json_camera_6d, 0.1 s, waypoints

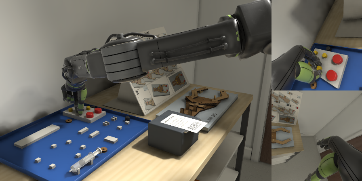R 531 -261 1016, 0 94 33, -29 -32 90, 96, tips 15 -12 123, 21 106 124, 4 106 125, -13 107 122, -28 104 102. L -197 69 1063, -2 93 37, 31 36 -88, 7, tips 15 -36 124, 24 -58 125, 7 -57 125, -10 -40 63, -21 -39 56. Base. Camera 450, 0 -94 -33
{"right": {"position": [0.531, -0.261, 1.016], "rotation": [-0.957, 0.094, -0.276, -0.291, -0.317, 0.903], "gripper": 0.096, "thumb": [0.015, -0.012, 0.123], "index": [0.021, 0.106, 0.124], "middle": [0.004, 0.106, 0.125], "ring": [-0.013, 0.107, 0.122], "little": [-0.028, 0.104, 0.102]}, "left": {"position": [-0.197, 0.069, 1.063], "rotation": [0.950, -0.099, 0.298, 0.313, 0.361, -0.879], "gripper": 0.007, "thumb": [0.015, -0.036, 0.124], "index": [0.024, -0.058, 0.125], "middle": [0.007, -0.057, 0.125], "ring": [-0.010, -0.040, 0.063], "little": [-0.021, -0.039, 0.056]}, "base": [0.000, 0.000, 0.000]}

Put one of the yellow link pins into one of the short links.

{"right": {"position": [0.531, -0.261, 1.016], "rotation": [-0.957, 0.093, -0.276, -0.291, -0.318, 0.902], "gripper": 0.096, "thumb": [0.015, -0.012, 0.123], "index": [0.021, 0.106, 0.124], "middle": [0.004, 0.106, 0.125], "ring": [-0.013, 0.107, 0.122], "little": [-0.028, 0.104, 0.102]}, "left": {"position": [-0.196, 0.066, 1.063], "rotation": [0.950, -0.094, 0.298, 0.312, 0.364, -0.878], "gripper": 0.000, "thumb": [0.016, -0.046, 0.121], "index": [0.023, -0.053, 0.123], "middle": [0.006, -0.053, 0.123], "ring": [-0.010, -0.040, 0.059], "little": [-0.021, -0.040, 0.054]}, "base": [0.000, 0.000, 0.000]}
